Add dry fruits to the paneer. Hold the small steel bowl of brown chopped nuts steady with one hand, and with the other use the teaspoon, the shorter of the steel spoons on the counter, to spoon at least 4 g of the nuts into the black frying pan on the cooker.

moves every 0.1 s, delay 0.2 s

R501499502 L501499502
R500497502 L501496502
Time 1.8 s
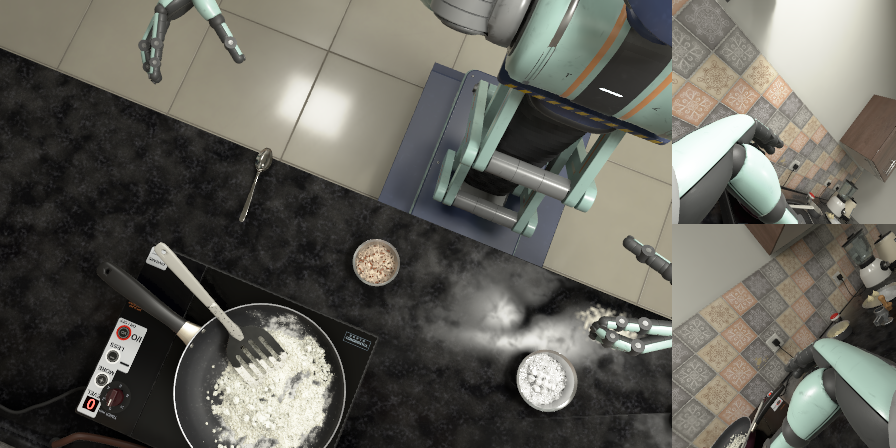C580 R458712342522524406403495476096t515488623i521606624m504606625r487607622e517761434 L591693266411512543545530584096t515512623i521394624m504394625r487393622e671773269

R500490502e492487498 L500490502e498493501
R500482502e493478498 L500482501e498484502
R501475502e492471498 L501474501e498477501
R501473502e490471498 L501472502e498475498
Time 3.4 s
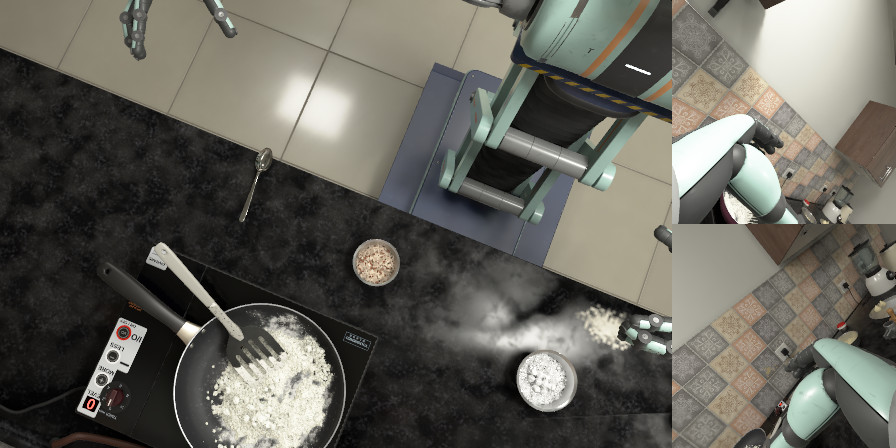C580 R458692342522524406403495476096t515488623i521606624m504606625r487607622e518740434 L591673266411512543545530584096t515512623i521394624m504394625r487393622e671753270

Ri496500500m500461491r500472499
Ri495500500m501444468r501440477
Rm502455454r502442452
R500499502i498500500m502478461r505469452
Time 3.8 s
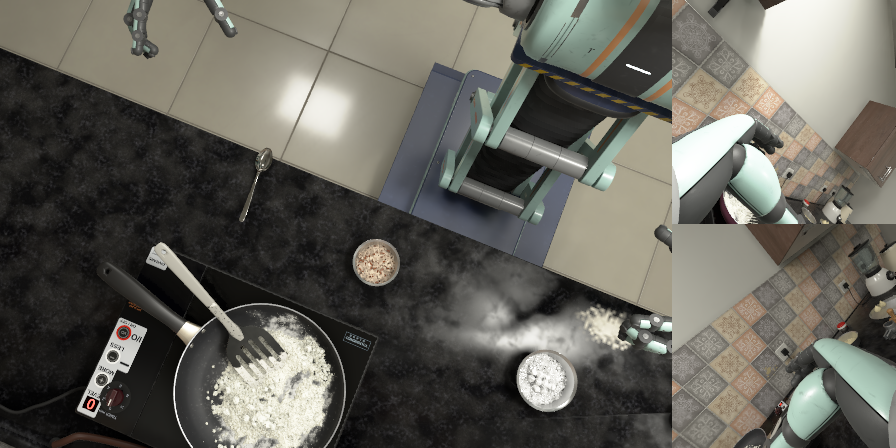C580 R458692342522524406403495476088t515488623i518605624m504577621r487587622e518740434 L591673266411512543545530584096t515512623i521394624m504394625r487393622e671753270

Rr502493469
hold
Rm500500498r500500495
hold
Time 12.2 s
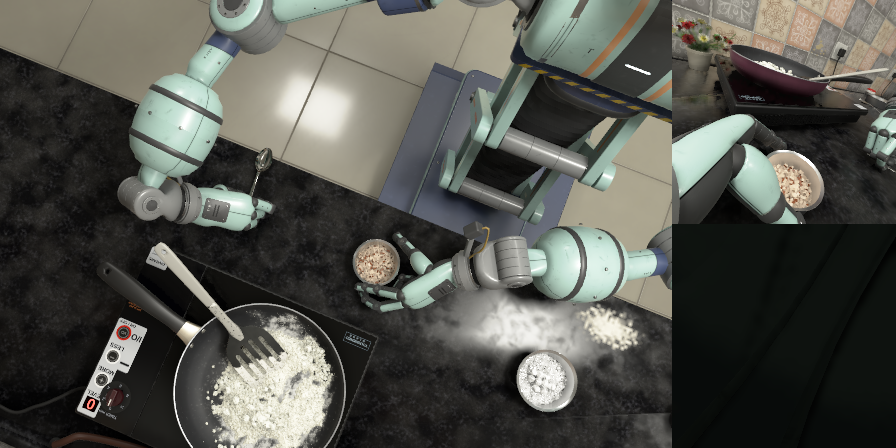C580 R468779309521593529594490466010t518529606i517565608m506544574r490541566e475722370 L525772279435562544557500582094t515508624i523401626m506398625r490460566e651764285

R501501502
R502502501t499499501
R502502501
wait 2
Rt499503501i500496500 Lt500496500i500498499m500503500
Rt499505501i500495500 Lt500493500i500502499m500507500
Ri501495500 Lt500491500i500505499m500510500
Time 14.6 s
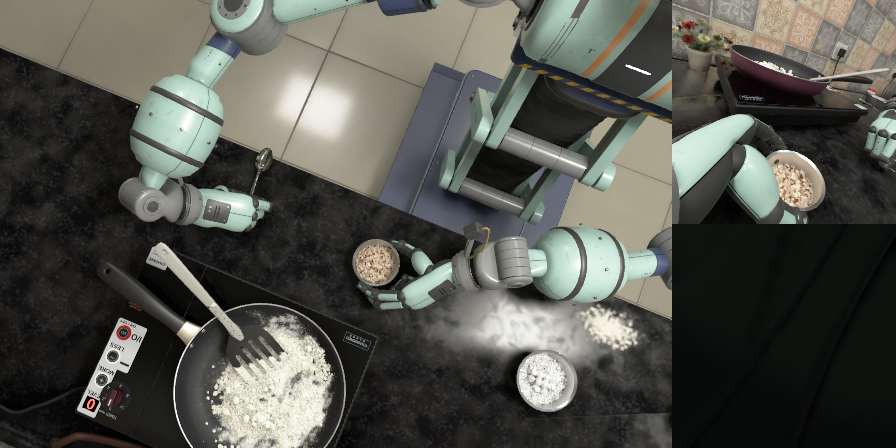C580 R468780309520593529594490466000t518535605i519553608m506544569r490541561e475722369 L525772279435562544557500582069t515493624i523406625m506413625r490459561e651764285

R501496502t500502500m500500499
R501493502i500498499
R501489502e500497487
R502486502
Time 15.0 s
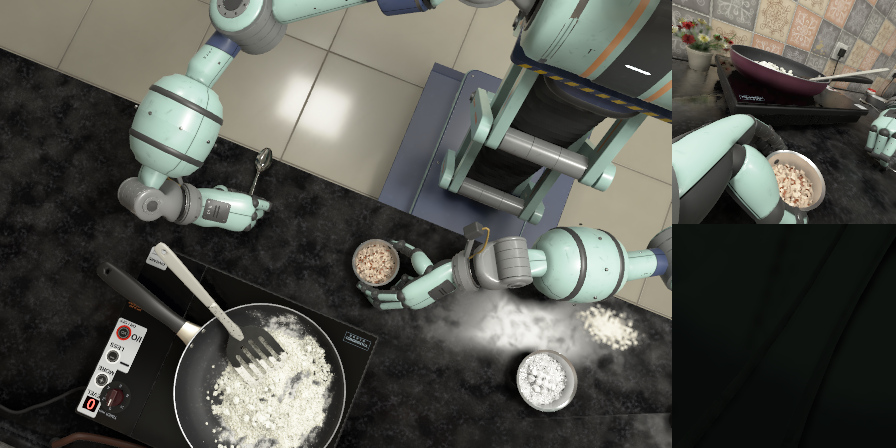C580 R468779309520593529594490466000t518535606i519553608m506544568r490541561e475722370 L525772279435562544557500582069t516493624i523406625m506413625r490459561e651764285

R501481502
R501477502
R501479502
hold
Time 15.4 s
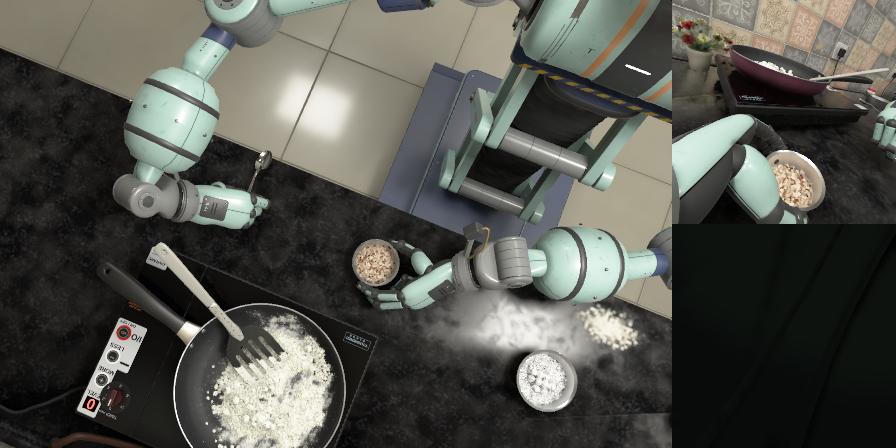C580 R468771309520594529594490466000t518535606i519553608m506544568r490541561e474718372 L525772279435562544557500582069t516493624i523406625m506413625r490459561e651764285

hold
Lt499496500
R501499502
hold
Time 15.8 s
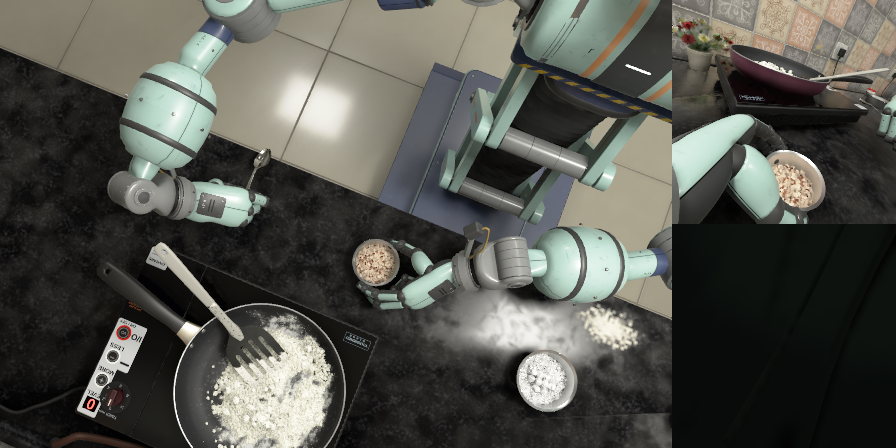C580 R468768309520594529594490466000t518535606i519553608m506544568r490541561e473717372 L525772279435562544557500582069t516493624i523406625m506413625r490459561e651764285

hold
R501498502
hold
hold
hold
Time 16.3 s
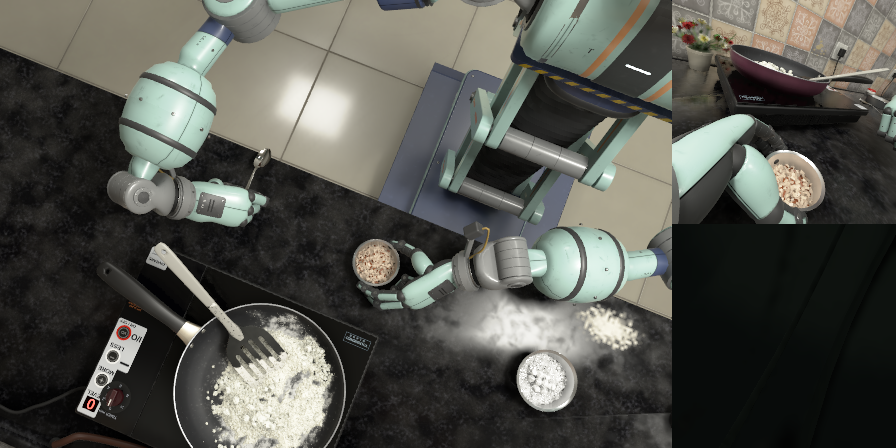C580 R468768309520594529594490466000t518535606i519553608m506544568r490541561e473717372 L525772279435562544557500582068t515493624i523406625m506413625r490459561e651764285

R504484500498507502500
R507468499496514504500
R508465500495517505500
R508473500496517505500
R508484499496518503500
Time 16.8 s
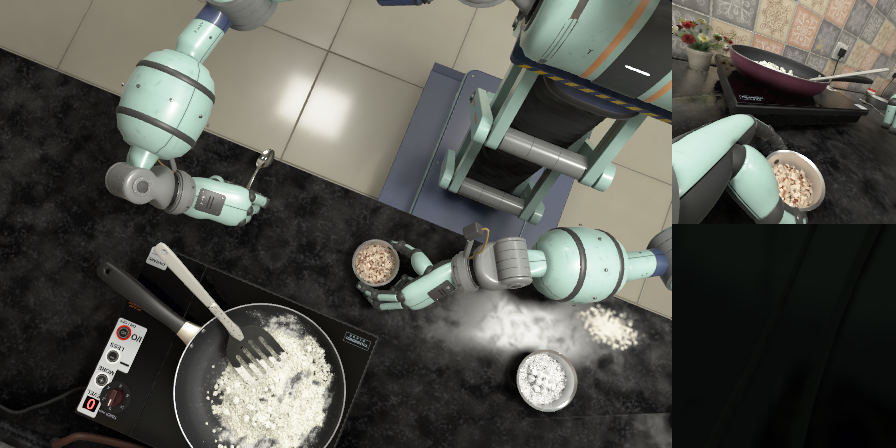C580 R470760308520595523589492455000t518535606i519553608m506544568r490541561e472711381 L525772279435562544557500582068t515493624i523406625m506413625r490459561e651764285

R508494498497518502500
R509499499498518501500
R509499499499518500500t500503498i500499500
R509499499500519500500
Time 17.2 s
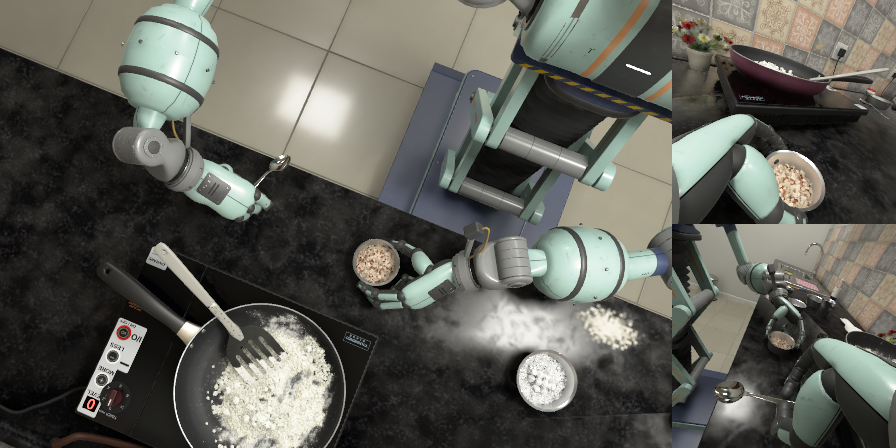C580 R473754306520597514575494434000t518535606i519553608m506544568r490541561e472702392 L525772279435562544557500582068t515493624i523406625m506413625r490459561e651764285

R509499499500518499500
R509499499500518499500 Lt501496500
R509500499500518499500
R509499499500518499500
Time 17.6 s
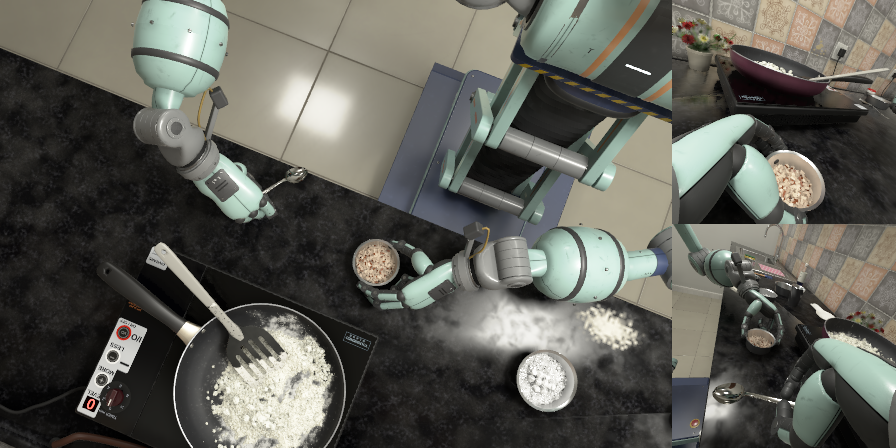C580 R477754304523597509557494418000t518536606i519553608m506544568r490541561e473696398 L525772279435562544557500582068t515493624i523406625m506413625r490459561e651764285

R509499500500518500500
R509499500500518500500
R509499499500518501500
R509500499500518501500
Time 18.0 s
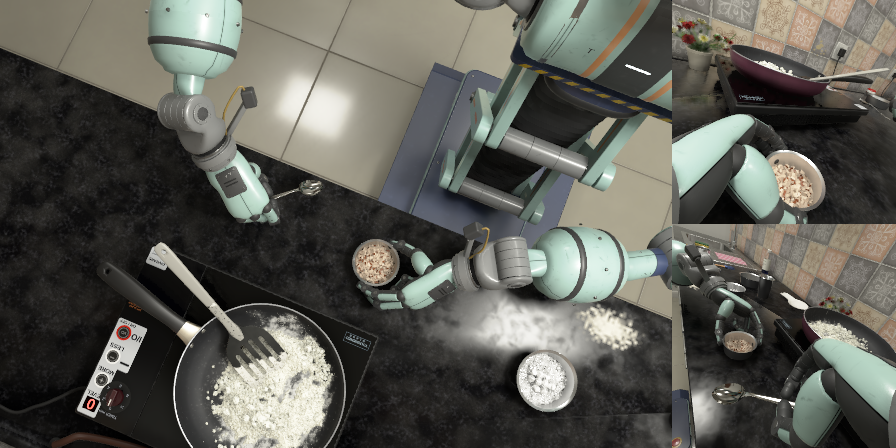C580 R481754303525597503532494405000t518536606i519553608m506544568r490541561e475687403 L525772279435562544557500582068t515493624i523406625m506413625r490459561e651764285

R510499499500518500500
R510499499499518500500e499506499
R509499500499518500500
R509499500499518498500
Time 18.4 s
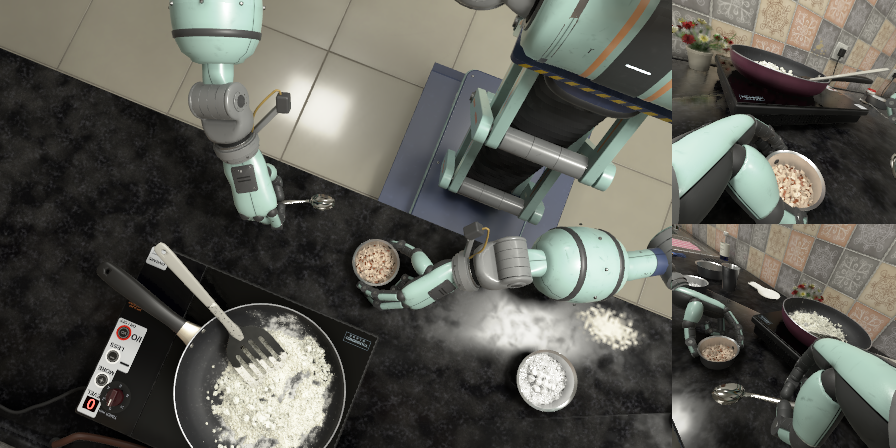C580 R484754301524597496505495400000t518536606i519553608m506544568r490541561e476680406 L525772279435562544557500582068t515493624i523406625m506413625r490459561e651764285

R509499499499518498500
R509500499499518498500
R508500499499518499500
R509500499499518500500
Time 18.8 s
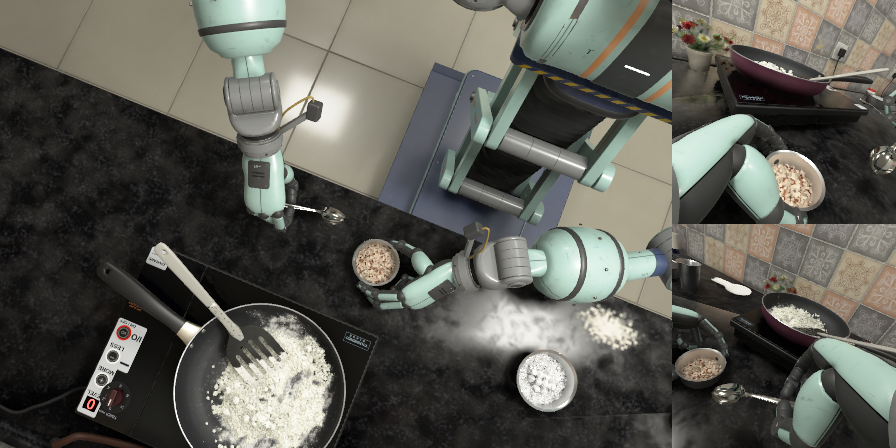C580 R489754299524596488476494403000t518536606i519553608m506544568r490541561e478676407 L525772279435562544557500582068t515493624i523406625m506413625r490459561e651765285

R510500499500518500500
R510499498502518501500
R510499497504518503500
R511497496506516505500
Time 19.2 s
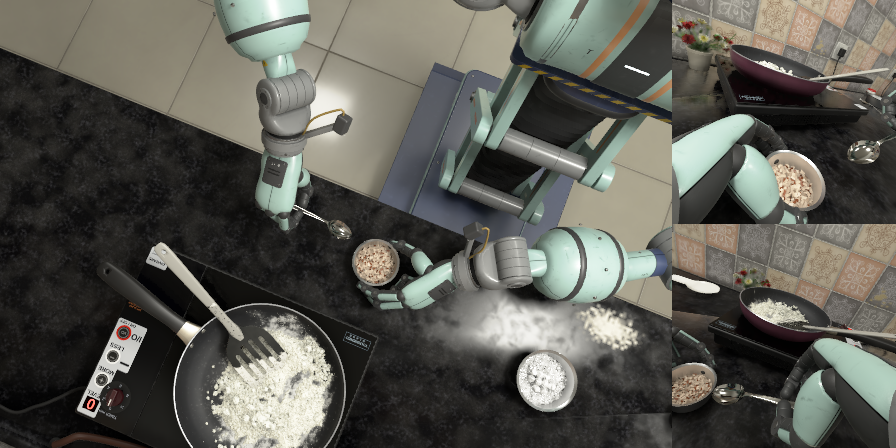C580 R492754298521596482454493412000t518536606i519553608m506544568r490541561e477680407 L525772279435562544557500582068t515493624i523406625m506413625r490459561e651765285

R511494497508515506500
R511490498510514507500e491558455
R511487498512512507500e494556446
R511485497513512508500e497550436
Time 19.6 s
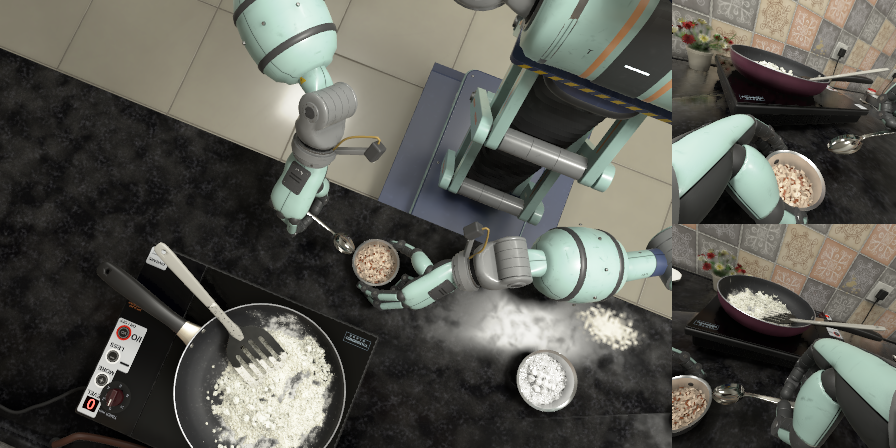C580 R496753296511598485434496425000t518536606i519553608m506544568r490541561e473694399 L525772279435562544557500582068t515493624i523406625m506413625r490459561e651765285

R510486497512511507500
R507490499507507505500
R503495501
hold
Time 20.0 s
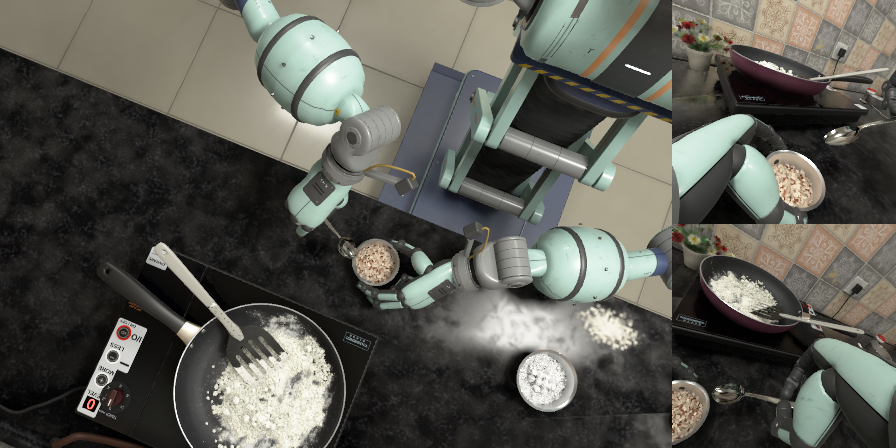C580 R500747295499600501421500438000t518536606i519553608m506544568r490541561e472711379 L525772279435562544557500582068t515493624i523406625m506413625r490459561e651764285

hold
hold
R500500501501500500500
R504502498503498501500
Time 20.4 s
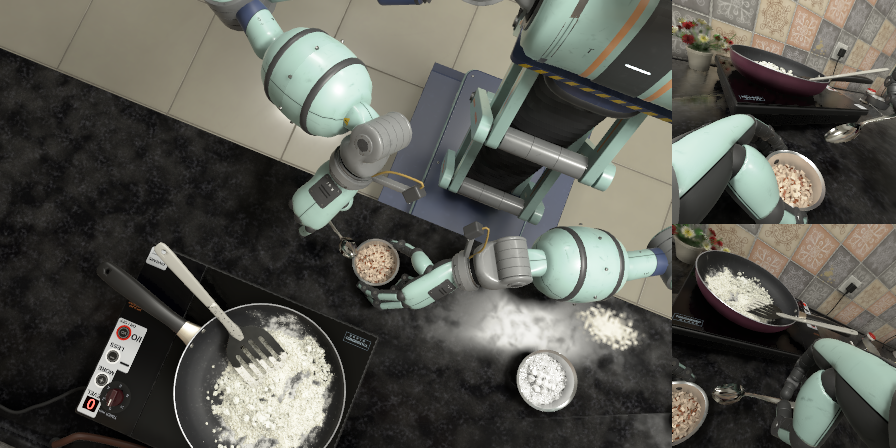C580 R500746295497600503420500440000t518536606i519553608m506544568r490541561e472713375 L525772279435562544557500582068t515493624i523406625m506413625r490459561e651764285

R512505493506494503500
R517510491508492505500
R517515492508492506500
R514520496505494504500
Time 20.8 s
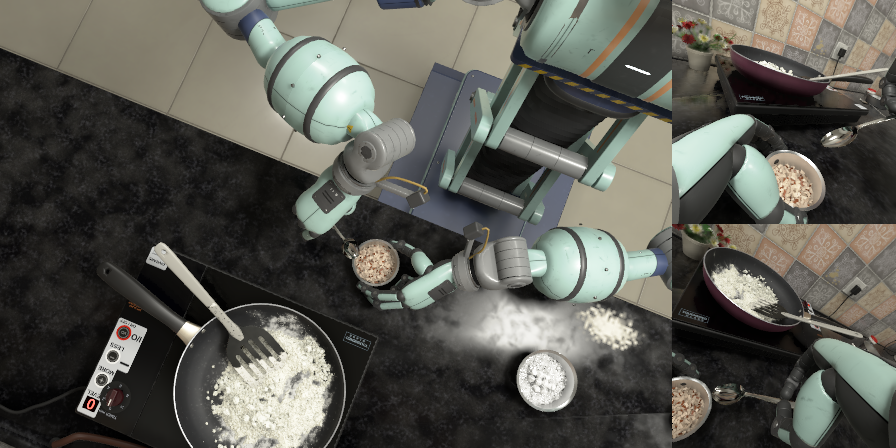C580 R502747293495600507422501437000t518536606i519553608m506544568r490541561e473716370 L525772279435562544557500582068t515493624i523406625m506413625r490459561e651764285

R509524502
R505524505
R502519504499501499500
R502513501497501497500
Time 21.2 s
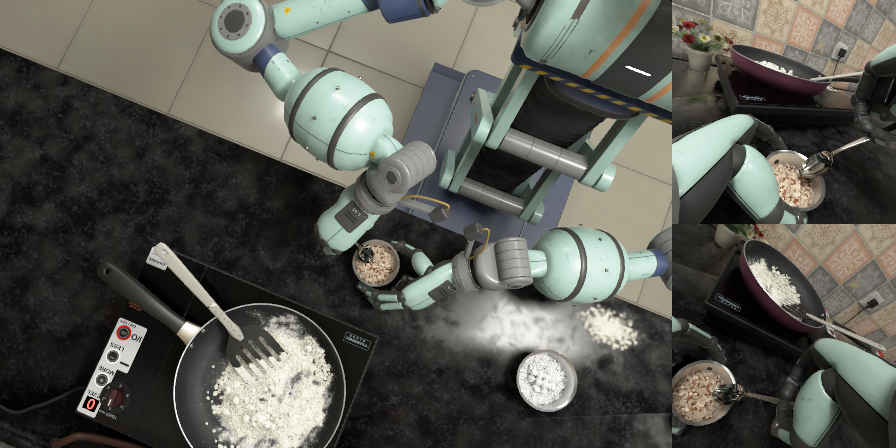C580 R508757291489598515428502431000t518536606i519553608m506544568r490541561e476723364 L525772279435562544557500582068t515493624i523406625m506413625r490459561e651764285

R503508498495500494500
R506505497494500494500
R507503496495500495500
R508502495496500495500
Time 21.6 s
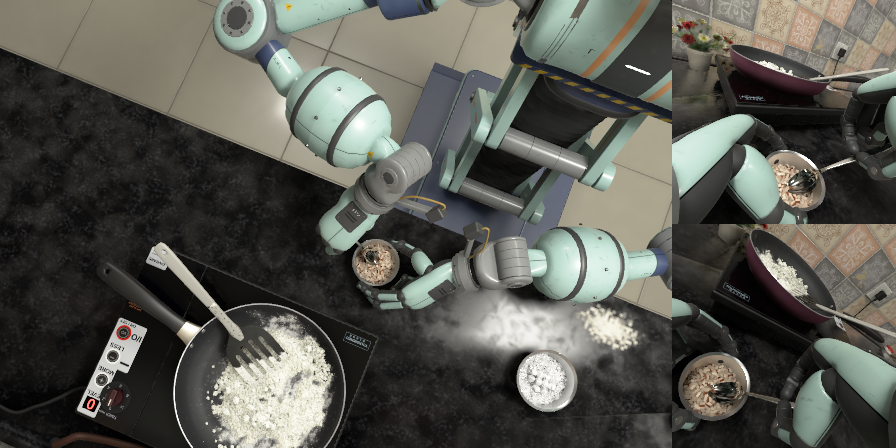C580 R509762291493599511428503431000t518536606i519553608m506544568r490541561e476724367 L525772279435562544557500582068t515493624i523406625m506413625r490459561e651764285

R508502494496500495500
R505504497494500494500
R499507503491501490500
R495508507488501487500
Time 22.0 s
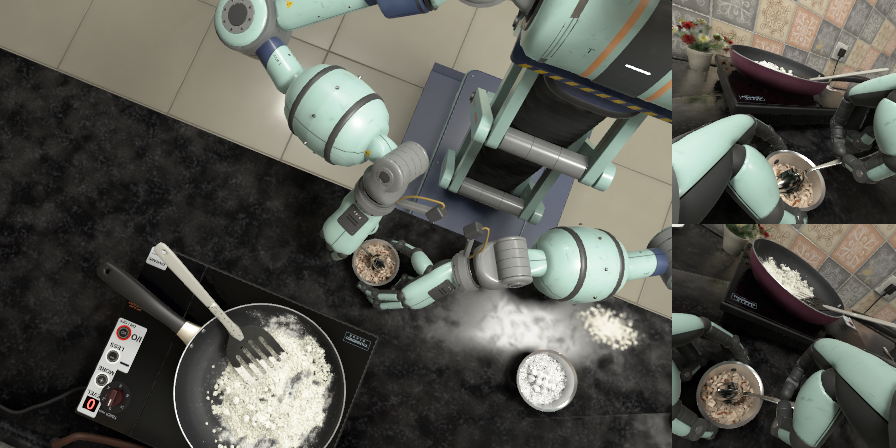C580 R512764288502600503428504431000t518536606i519553608m506544568r490541561e476725369 L525772279435562544557500582068t515493624i523406625m506413625r490459561e651764285

R494509508487500486500
R495508507487500486500
R496507505487501486500
R496502504492500491500
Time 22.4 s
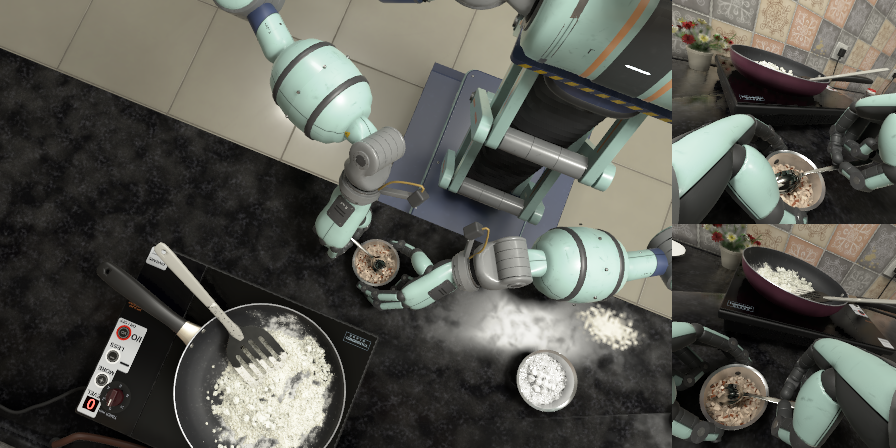C580 R511768289518598489428505430000t518536606i519553608m506544568r490541561e474719383 L525772279435562544557500582068t515493624i523406625m506413625r490459561e651764285

R496495503500500501500
R495490503506500507500
R495490503508500510500e499513478
R495491503509500510500e500515474
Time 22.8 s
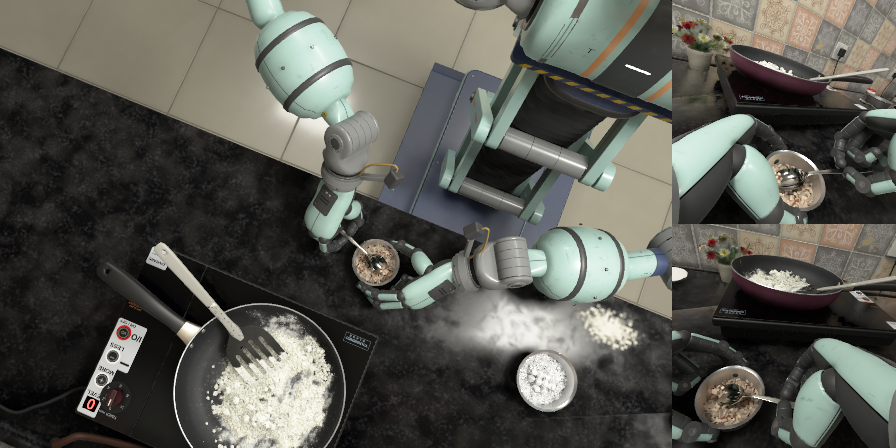C580 R510769290528594480429506430000t518536606i519553608m506544568r490541561e474711391 L525772279435562544557500582068t515493624i523406625m506413625r490459561e651764285

R495490503509499510500
R498494502509499509500
R502500499507500508500
R506504496504500505500
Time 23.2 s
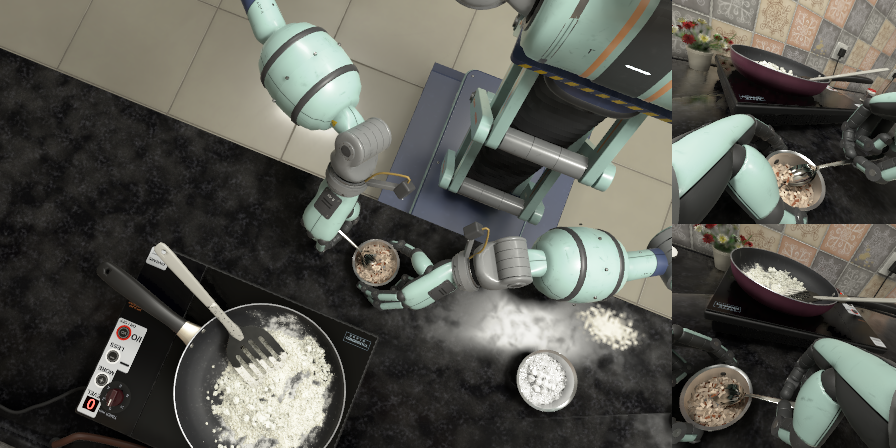C580 R506764291513599494428505430000t518536606i519553608m506544568r490541561e473715383 L525772279435562544557500582068t515493624i523406625m506413625r490459561e651764285

R508504495500500500500
R508503496497500497500
R508503496496500496500
R505505498494500494500
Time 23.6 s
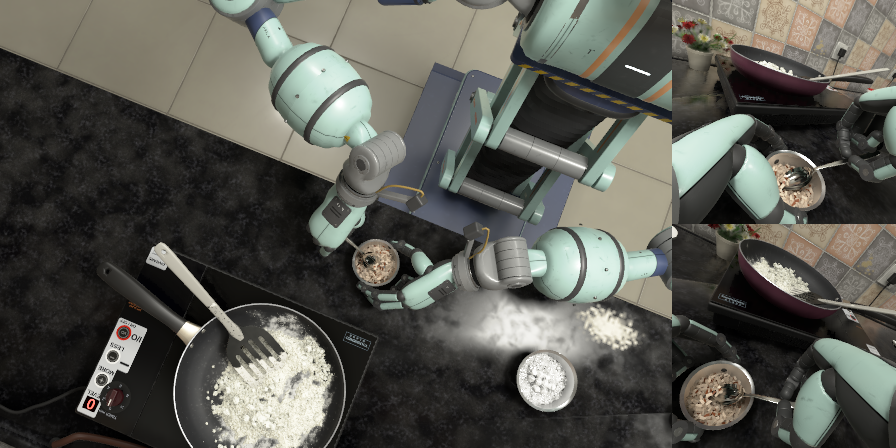C580 R508766289508600498428505431000t518536606i519553608m506544568r490541561e474720378 L525772279435562544557500582068t515493624i523406625m506413625r490459561e651764285

R500507502490501490500
R496507505488501487500
R496505506487500486500 Lt499496500i501501500
R496500507
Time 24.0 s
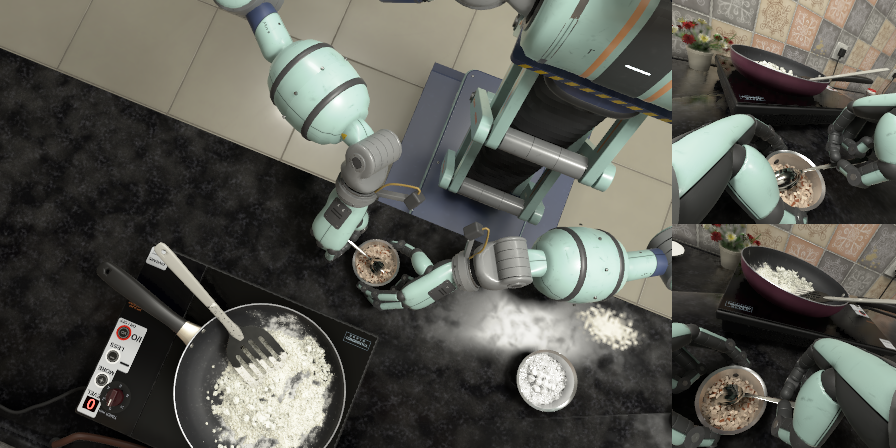C580 R510768288518598489428505431000t518536606i519553608m506544568r490541561e474719383 L525772279435562544557500582068t515493624i523406625m506413625r490459561e651764285

R497494510502500502500
R498489512509500509500
R499488513511500512500
R500492510510500512500
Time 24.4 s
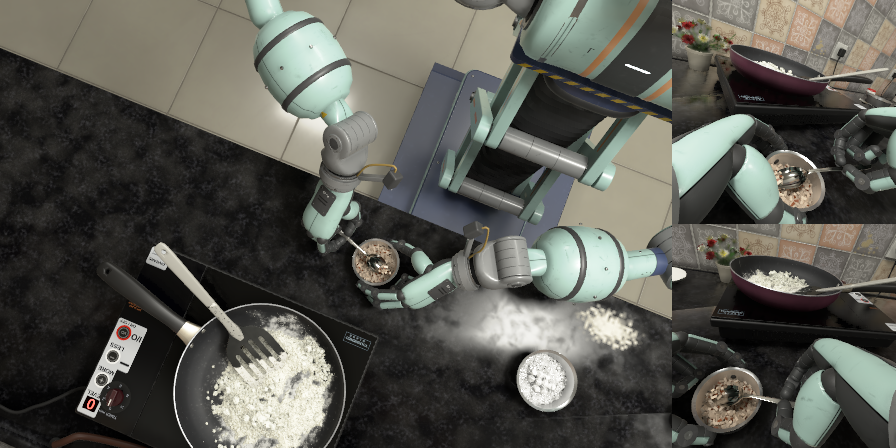C580 R509768291526595482429506430000t518536606i519553608m506544568r490541561e473711391 L525772279435562544557500582068t514493624i524406625m506413625r490459561e651764285

R503499503508500509500
R505503497504500505500t501502499i500497498
R507504495500500500500 Lt501496501
R507503494498500497500
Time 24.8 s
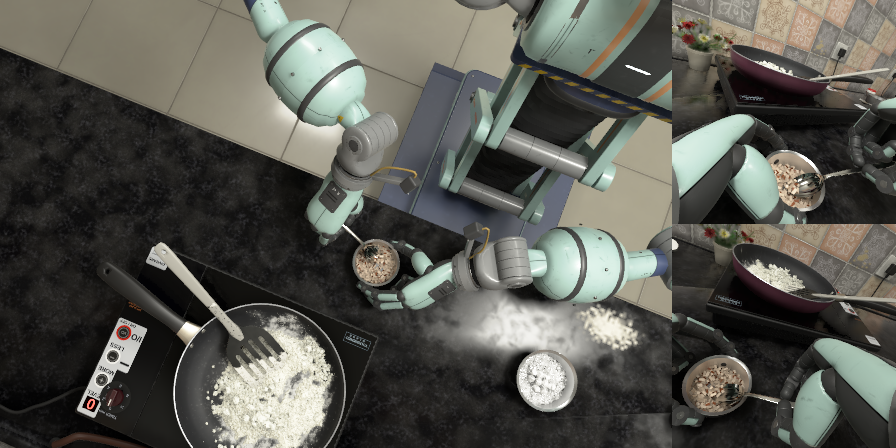C580 R508766294512599494428505431000t518536606i519553608m506544568r490541561e474716385 L525772279435562544557500582068t514493624i524406625m506413625r490459561e651764285

R508502493497500497500
R505503496495500495500
R500507501491500491500
R497507505489500488500
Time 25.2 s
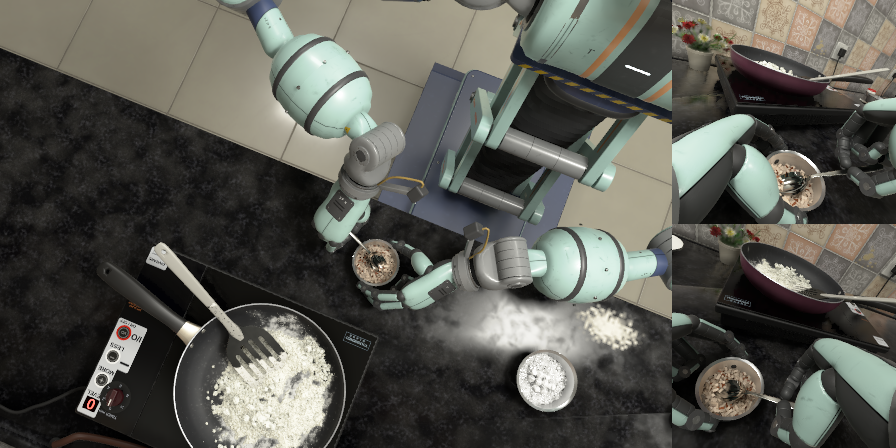C580 R511767290514599493428505431000t518535606i519553608m506544568r490541561e475720382 L525772279435562544557500582069t515493625i524406625m506413625r490459561e651764285

R497504506489500488500
R498500505489501488500
R497500504488501487500
R497500503488501487500
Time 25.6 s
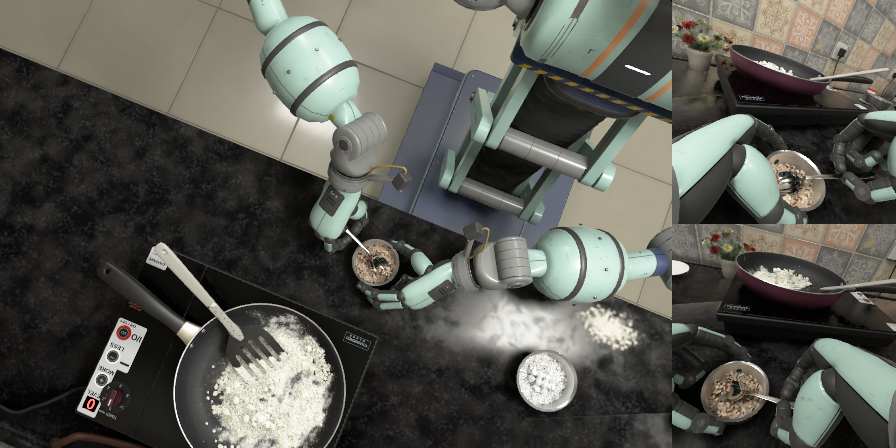C580 R512770290531592478429507430000t518535606i519553608m506544568r490541561e474710394 L525772279435562544557500582069t515493625i524406625m506413625r490459561e651764285

R497499504487501486500 Lt501496500i499501501
R495499505487500486500
R492498506487500486500
R493498506491500489500
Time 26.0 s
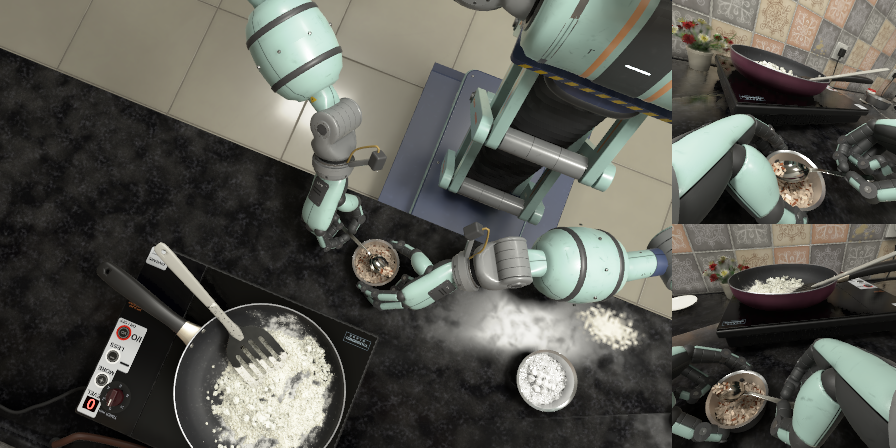C580 R511769290546581464430508429000t518535606i519553608m506544568r490541561e474701399 L525772279435562544557500582069t515493625i524406625m506413625r490459561e651764285

R497499506496500495500
hold
hold
hold
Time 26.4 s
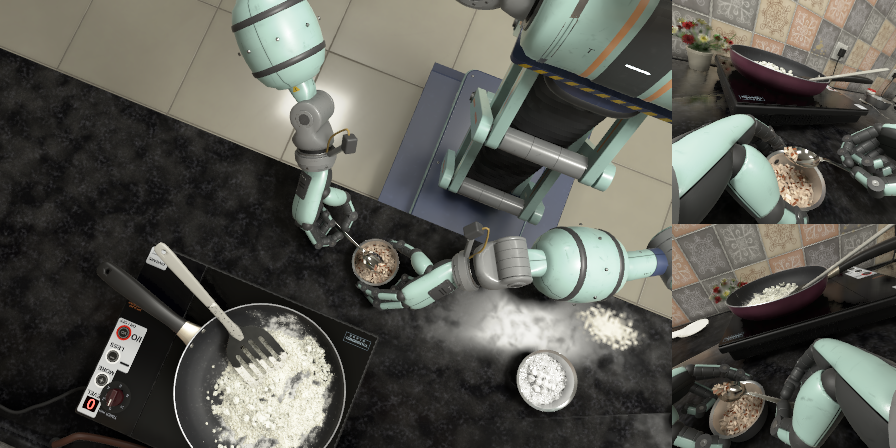C580 R509768291558568455432510427000t518535606i519553608m506544568r490541561e474695401 L525772279435562544557500582069t516493625i523406626m506413625r490459561e651764285

hold
hold
R499482502500508500500
R496465498499516500500
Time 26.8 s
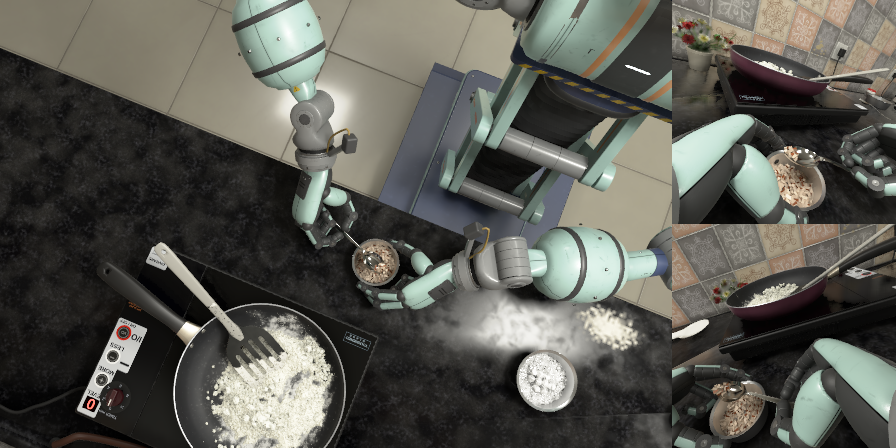C580 R509768291558568455432510427000t518535606i519553608m506544568r490541561e474695401 L525772279435562544557500582069t516493625i523406626m506413625r490459561e651764285

R494464493499518502500
R491471487498518503500
R486478480497517505500
R481481474497516508500 Lt499496500
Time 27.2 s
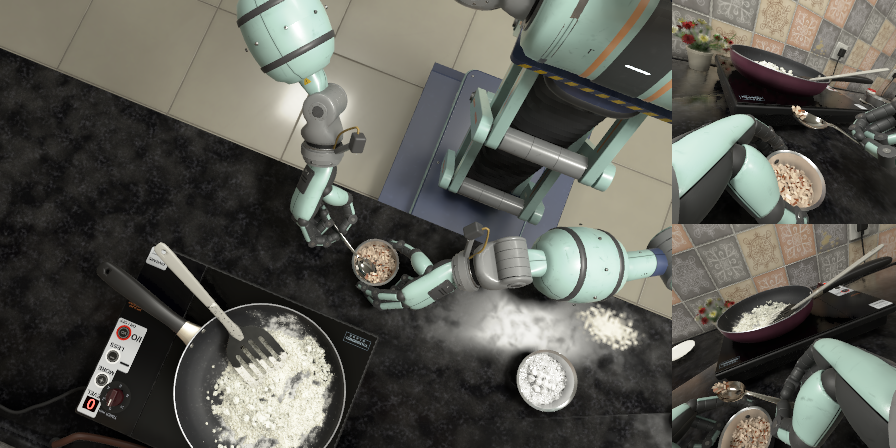C580 R507757287548568444420508441000t518535606i519553608m506544568r490541561e474692401 L525772279435562544557500582069t516493625i523406626m506413625r490459561e651764285

R479485470499516509500e502564463
R478487468500515509500e504559455
R476489466501514509500
R473491466503512509500
